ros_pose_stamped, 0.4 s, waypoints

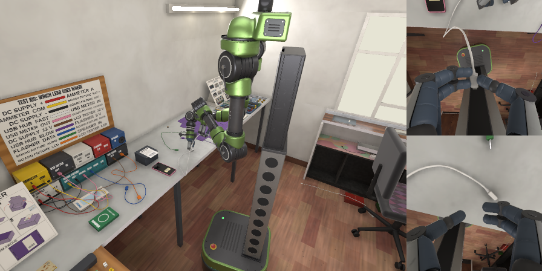R 441 -161 860, -2 -4 -100, 18 -98 4, 27, tips 0 -23 129, 12 21 130, -12 21 130. L 289 -49 1067, 0 0 -100, -29 -96 0, 7, tips 0 13 128, 12 -11 130, -12 -11 131. Base. Camera -78 1079 1757, 28 -82 -50, -94 -33 2
right_pose: {position: {x: 0.4409, y: -0.1611, z: 0.8605}, orientation: {x: 0.996, y: 0.089, z: -0.012, w: 0.020}}
right_gripper: {position: 0.0270}
right_thumb: {thumb_x: 0.0000, thumb_y: -0.0228, thumb_z: 0.1293}
right_index: {index_x: 0.0115, index_y: 0.0213, index_z: 0.1303}
right_middle: {middle_x: -0.0115, middle_y: 0.0213, middle_z: 0.1302}
left_pose: {position: {x: 0.2890, y: -0.0492, z: 1.0674}, orientation: {x: -0.989, y: 0.149, z: 0.000, w: 0.001}}
left_gripper: {position: 0.0066}
left_thumb: {thumb_x: 0.0000, thumb_y: 0.0125, thumb_z: 0.1280}
left_index: {index_x: 0.0115, index_y: -0.0112, index_z: 0.1303}
left_middle: {middle_x: -0.0115, middle_y: -0.0112, middle_z: 0.1309}
base: {forward: 0.0000, left: 0.0000, turn_left: 0.000}

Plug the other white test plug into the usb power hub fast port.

right_pose: {position: {x: 0.4466, y: -0.2068, z: 0.8605}, orientation: {x: 0.931, y: 0.365, z: -0.008, w: 0.023}}
right_gripper: {position: 0.0283}
right_index: {index_x: 0.0115, index_y: 0.0212, index_z: 0.1304}
right_middle: {middle_x: -0.0115, middle_y: 0.0212, middle_z: 0.1303}
left_pose: {position: {x: 0.2887, y: -0.0495, z: 1.0677}, orientation: {x: -0.989, y: 0.149, z: 0.000, w: 0.001}}
left_gripper: {position: 0.0000}
left_thumb: {thumb_x: 0.0000, thumb_y: 0.0083, thumb_z: 0.1259}
left_index: {index_x: 0.0115, index_y: -0.0071, index_z: 0.1282}
left_middle: {middle_x: -0.0115, middle_y: -0.0061, middle_z: 0.1287}
base: {forward: -0.0003, left: -0.0003, turn_left: 0.000}
